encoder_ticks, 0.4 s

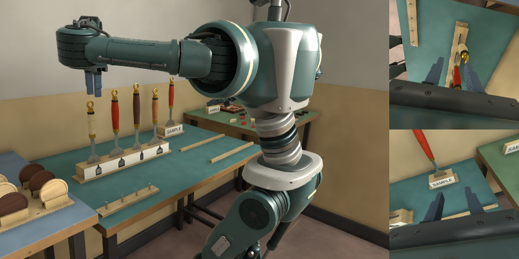R joints 31 79 -60 129 0 -54 87, 474 -331 207, 87 -7 -50, -9 -100 0, 42. L joints 94 48 -83 87 92 -99 -53, 515 276 318, 1 0 -100, 100 -4 1, 42. Torso joints 421. Base. Camera -373 782 502, 62 -72 -30, -75 -66 4
2404,2941,1367,3521,2053,1437,3034,42,3119,2596,1099,3035,3096,916,1441,42,421,0,0,2048

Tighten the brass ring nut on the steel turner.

2404,2941,1367,3521,2052,1437,3034,42,3099,2754,1136,3329,3137,906,1580,42,421,0,0,2048
